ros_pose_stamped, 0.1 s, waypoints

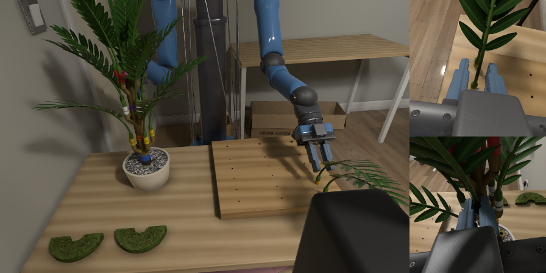R 587 -312 989, 95 14 -27, 15 -99 1, 10. L 770 197 797, 82 -3 -58, -5 -100 -1, 27. Base. Camera 1266 -165 1264, -84 6 -55, 11 99 -6
right_pose: {position: {x: 0.5871, y: -0.3121, z: 0.9888}, orientation: {x: -0.795, y: -0.062, z: -0.602, w: 0.042}}
right_gripper: {position: 0.0105}
left_pose: {position: {x: 0.7695, y: 0.1970, z: 0.7965}, orientation: {x: 0.888, y: -0.024, z: 0.460, w: 0.005}}
left_gripper: {position: 0.0265}
base: {forward: 0.0000, left: 0.0000, turn_left: 0.000}

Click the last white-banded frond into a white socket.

right_pose: {position: {x: 0.5891, y: -0.3123, z: 0.9848}, orientation: {x: -0.809, y: -0.062, z: -0.582, w: 0.045}}
right_gripper: {position: 0.0004}
left_pose: {position: {x: 0.7723, y: 0.1949, z: 0.7944}, orientation: {x: 0.888, y: -0.024, z: 0.459, w: 0.002}}
base: {forward: -0.0002, left: 0.0004, turn_left: -0.001}
